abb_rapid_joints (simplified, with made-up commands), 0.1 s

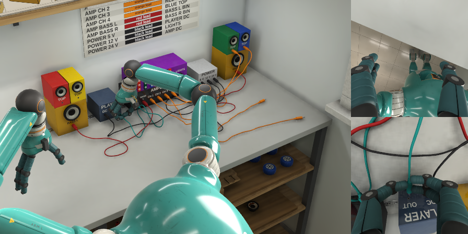R joints 112 89 -72 76 102 -82 -59, 616 -431 26, 21 10 -97, 26 95 15, 4, tips 0 -12 129, 12 9 129, -12 10 131. L joints 157 74 -73 105 -46 113 -14, 372 167 258, 0 0 -100, 0 -100 0, 126, tips 0 75 145, 12 -74 147, -12 -74 147. Torso joints 322. Base. Camera -604 873 1231, 49 -67 -56, -80 -60 2
T_ROB_R: MoveAbsJ [112.1,88.6,-72.1,76.3,101.8,-82.3,-58.9], v10, fine, tool0;
T_ROB_R: g_MoveTo 3.8;
T_ROB_R: Set_thumb [0.0,-11.6,129.3];
T_ROB_R: Set_index [11.5,8.7,129.3];
T_ROB_R: Set_middle [-11.5,9.9,130.8];
T_ROB_L: MoveAbsJ [157.2,74.1,-72.8,104.7,-46.5,113.3,-13.9], v10, fine, tool0;
T_ROB_L: g_MoveTo 126.1;
T_ROB_L: Set_thumb [0.0,75.1,145.4];
T_ROB_L: Set_index [11.5,-74.0,146.6];
T_ROB_L: Set_middle [-11.5,-74.0,146.6];
Set_torso [321.8];
Set_base [0.0,0.0,0.0];

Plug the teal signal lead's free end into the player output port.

T_ROB_R: MoveAbsJ [113.5,87.8,-74.0,74.5,102.3,-82.0,-59.6], v80, fine, tool0;
T_ROB_R: g_MoveTo 0.0;
T_ROB_R: Set_thumb [0.0,0.9,120.5];
T_ROB_R: Set_index [11.5,0.2,124.6];
T_ROB_R: Set_middle [-11.5,-2.1,124.4];
T_ROB_L: MoveAbsJ [157.2,74.1,-72.9,104.8,-46.5,113.2,-13.9], v10, fine, tool0;
